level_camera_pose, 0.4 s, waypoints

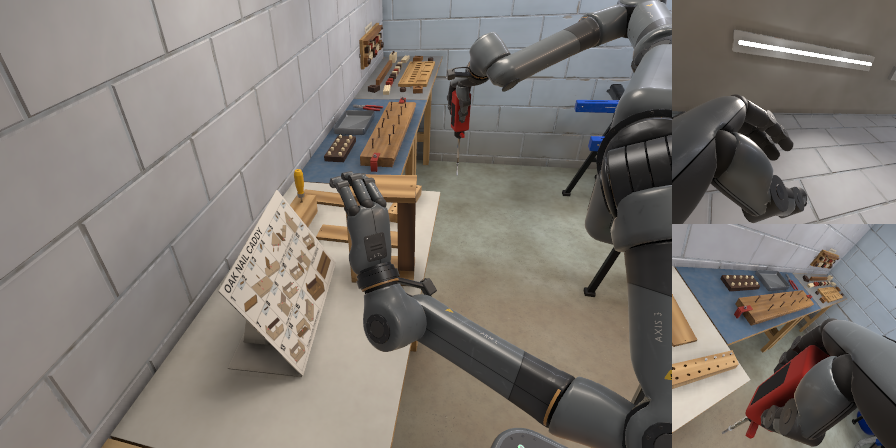R 303 478 1199, 0 100 6, -14 -6 99, 35, tips 18 20 123, 26 72 125, 6 72 124, -14 66 120. L -6 388 644, -39 -9 92, -11 99 4, 41, tips 17 -18 123, 26 -76 125, 6 -76 124, -15 -77 121. Base. Camera 892, -5 57 82, 100 8 0
R576620550500600506486494599035t500500500i500500500m500500500r500500500 L498597411461491592489599504041t500500500i500500500m500500500r500500500 B500500500

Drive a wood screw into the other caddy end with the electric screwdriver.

R552601522498600506457494590021t507551475i498471490m500482494r500493497 L498597411461491592489599505042
